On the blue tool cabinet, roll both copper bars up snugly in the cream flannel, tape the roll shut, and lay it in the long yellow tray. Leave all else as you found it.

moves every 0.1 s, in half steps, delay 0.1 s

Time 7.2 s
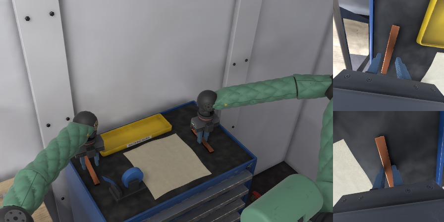C539 R545784558500600500589500546019e668699544 L431777509500600500589500545040e408704385

hold
R496478491
R488460482
R480450472e472476495
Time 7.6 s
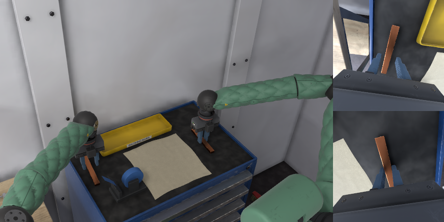C539 R545783557500600500589501546019e668698543 L432777509500600500589500545040e408704385

R475444462
R470448455
R467460452500504500500
R463474451500528500500e449466491
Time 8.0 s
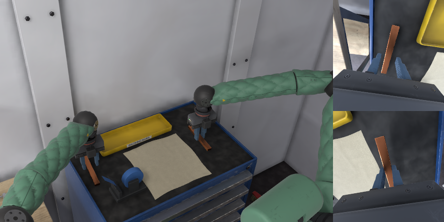C539 R539772550500600500589500546019e664692541 L432777509500600500589500545040e408704385

R462482447500554500500e441456482
R459488444500566500500e437454479
R459492444500566500500e437456479
R461494442499568502500e434456476
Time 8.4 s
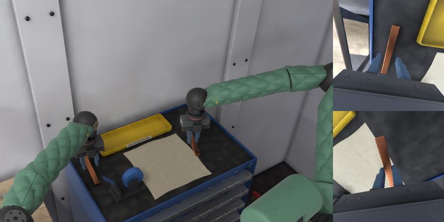C539 R531769539500600500599500515019e654683537 L431777509500600500589500545040e409704385

R461496442499568502500e435456473
R463496445500566500500e431458470
R463496445500568500500e429456465
R462502447500566500500e430464469
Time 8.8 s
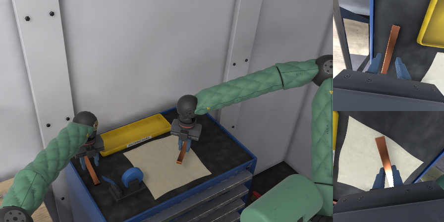C539 R522769527500600500594500465019e642672529 L431777509500600500589500545040e409704385

R464512449499566502500e436490492
R470532457499568502500e436500500
R479546470500564500500e436494492
R490546483500538500500e446498494
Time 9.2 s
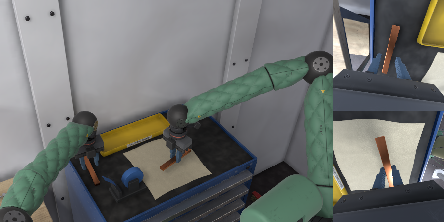C539 R514773516500600500566500425019e630666524 L431777509500600500589500545040e409704385

R498536491e464512509
R503524497499502502500e480524522
R504516499500500500514e489528526
R504506499500500500500e490524522
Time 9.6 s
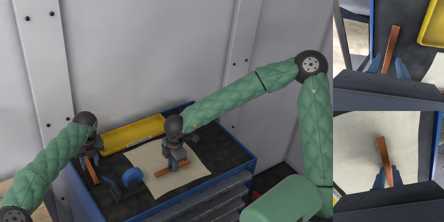C539 R512782514500600500552500414019e623666523 L431777509500600500589500545040e409704385

L502496499
hold
hold
hold
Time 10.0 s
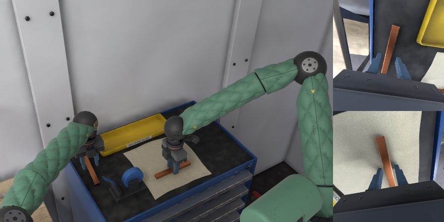C539 R512783514500600500552500414033e623667525 L431777509500600500589500545040e409704385

hold
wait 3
R504496501
hold
hold
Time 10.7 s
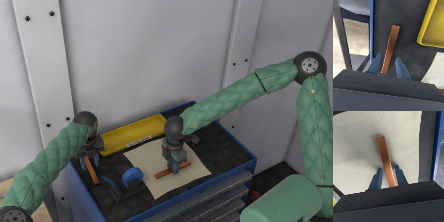C539 R512783514500600500552500414033e623667525 L431777509500600500589500545040e409704385

R502498499
hold
R508488500
R518470503 L502500499
R526454505
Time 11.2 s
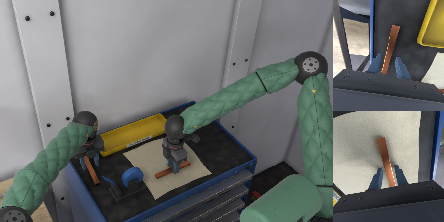C539 R513782514500600500552500414033e624667525 L431777509500600500589500545040e409704385

R530450504 L504500499
R532450504500518500500e538506506 L502500501
R534456505500552500500e536504503 L502502501
R539458508500576500500e542508507 L502502501
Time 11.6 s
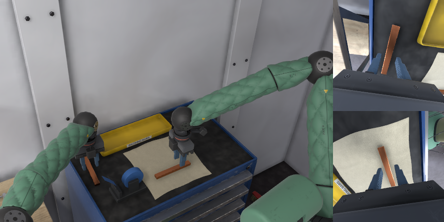C539 R519772515500600500543500410033e634666524 L431778509500600500589500545040e408704385

R541460509500584500500e545518516 L502502499
R545464510500586500488e546518514 L502502499
R549468511500586500500e546518512
R549472509500584500500e549524517 L502500499
